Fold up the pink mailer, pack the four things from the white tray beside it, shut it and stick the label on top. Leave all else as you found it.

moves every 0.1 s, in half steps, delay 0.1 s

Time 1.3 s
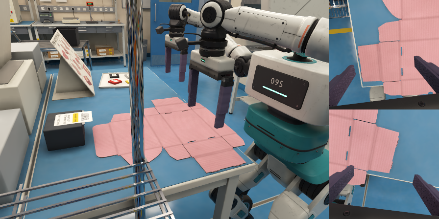C526 R515575492500600500458500591128e560523550 L533571392500600500458500591128e592516346

hold
R500496500 L500496500
R500484500e500484500 L500484500e500484500
R500468500e500466500 L500468500e500466500
R500454500e500456500 L500456500e500456500
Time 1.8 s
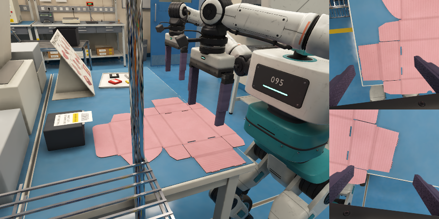C526 R515572492500600500458500591128e561522550 L533568392500600500458500591128e592515346

R500448500e502452498 L500448500e500454502
R500452500e502454498 L500450500e500456502
R500456500e500458500 L500456500e500458500
R500458500e500460500 L500460500e500458500
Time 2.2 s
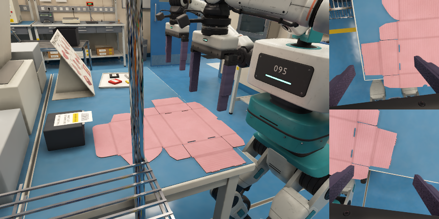C526 R515561492500600500458500591128e561512550 L533558392500600500458500591128e592505347

R500462500e500462500 L500462500e500460500
R500462500e500462500 L500462500e500462500
R500464500e500462502 L500464500e500462498
R500474500e498468504 L500474500e498464496
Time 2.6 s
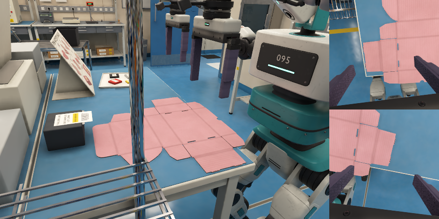C526 R515552492500600500458500591128e561503550 L533549392500600500458500591128e592496347

hold
R500500500
hold
L500496500
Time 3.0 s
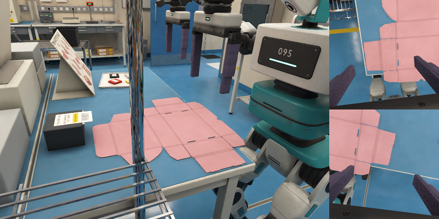C526 R515551492500600500458500591128e560499550 L533547392500600500458500591128e592491346

hold
E498499
E482494
E454484
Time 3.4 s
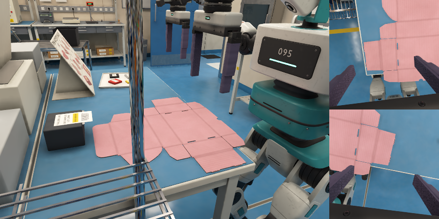C526 R515550492500600500458500591128e560499550 L533546392500600500458500591128e592491346

E420473
E392463
E376458
E378459
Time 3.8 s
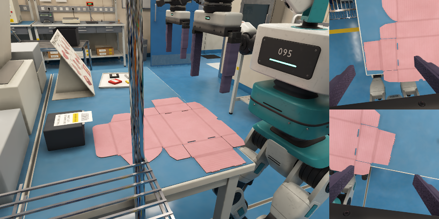C526 R515550492500600500458500591128e560499550 L533546392500600500458500591128e592491346

E395465
E427476
hold
hold
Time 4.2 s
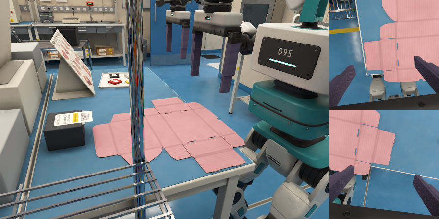C526 R515550492500600500458500591128e560499550 L533546392500600500458500591128e592491346

hold
hold
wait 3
B500500502
B500500508
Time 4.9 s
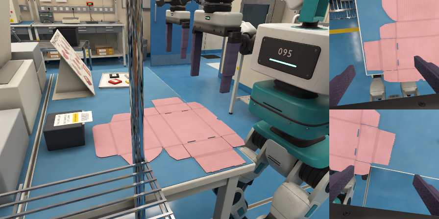C526 R515550492500600500458500591128e560499550 L533546392500600500458500591128e592491346

B500500516
B500500524
L500500497 B500500532
R499500499 B500500540
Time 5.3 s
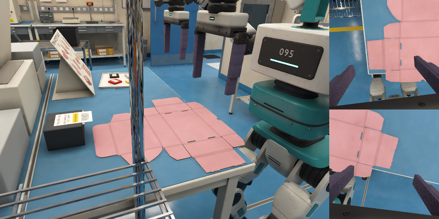C526 R513550487500600500454500589128e555499547 L536546387500600500454500589128e596491345

B500500547
R500500497 L501500499 B500500553
B500500559
B500500565
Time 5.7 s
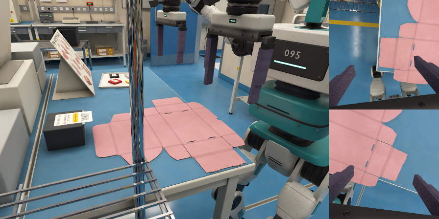C526 R507550470500600500442500581128e541498535 L544546374500600500442500581128e611491340

B500500570
B500500574
B500500576
B500500578
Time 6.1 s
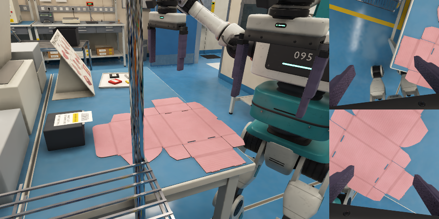C526 R504550442500600500426500567128e523498513 L561546357500600500426500567128e633491338

B500500580
B500500581
L502500499 B500500580
B500500578
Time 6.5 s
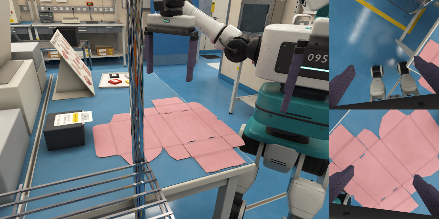C526 R508550411500600500412500547128e509498485 L584546342500600500411500546128e658491341

B500500576
B500500574
B500500570
B500500565
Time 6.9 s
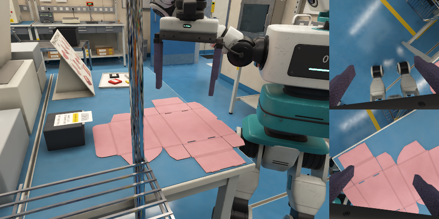C526 R519550383500600500403500524128e502498454 L609546334500600500403500524128e681491351

L498500500 B500500559
B500500554
B500500547
B500500540
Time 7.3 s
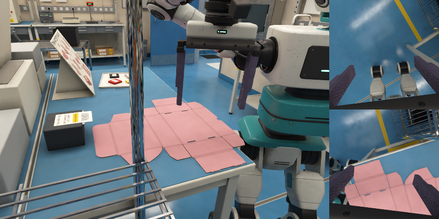C526 R532550363500600500400500506128e502498430 L629546331500600500400500506128e697491361

B500500533
B500500525
R497500501 L497500501 B500500516
B500500508
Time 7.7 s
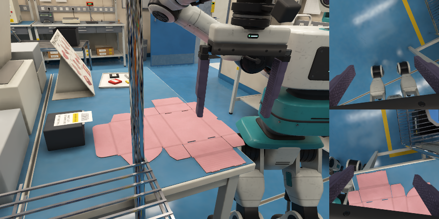C526 R541550353500600500400500495128e504498416 L641547332500600500400500495128e705491369

B497500502
B489500500
B478500500
B467500500
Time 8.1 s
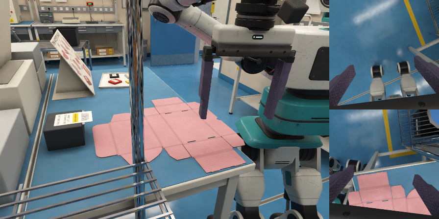C526 R541551353500600500400500494128e504499417 L642547333500600500400500494128e706491372

B457500500
B449500500
B443500501
B439500501
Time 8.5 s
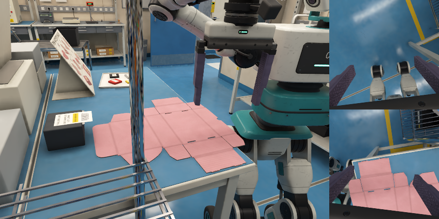C526 R540550371500600500400500494128e503499435 L641547352500600500400500494128e704491390

B436500500
B435500500
B437500500
B440500500
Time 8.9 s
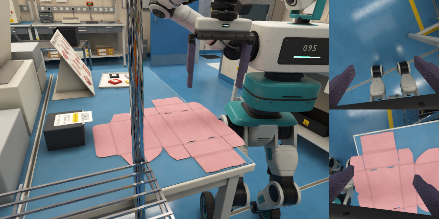C526 R538550400500600500400500494128e501499463 L639547380500600500400500494128e703491418

B445500500
R500500500 B451500501
B460500500
B469500500
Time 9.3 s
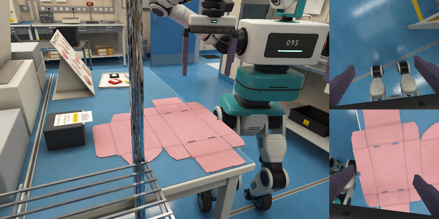C526 R537550425500600500400500494128e499499488 L638546405500600500400500493128e701491443

B480500500
B491500500
B498500498
B501500492
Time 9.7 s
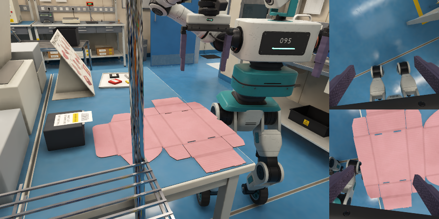C526 R536550435500600500400500494128e499499498 L637546415500600500400500493128e701491453

B502500484
B503500475
L498500499 B503500468
B503500462
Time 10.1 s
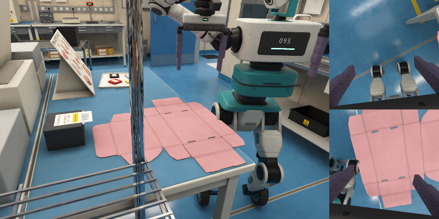C526 R532550438500600500400500498128e498499502 L632546413500600500400500498128e697491448

R498500501 B504500455
B505499448
L498500500 B506499443
B507500438
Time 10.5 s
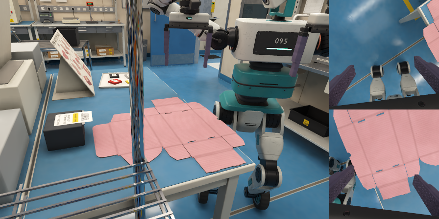C526 R521550450500600500401500512128e496499519 L617546412500600500401500512128e686491438

R500500502 B507500433
L500500500 B507500429
B508499425
B509499422
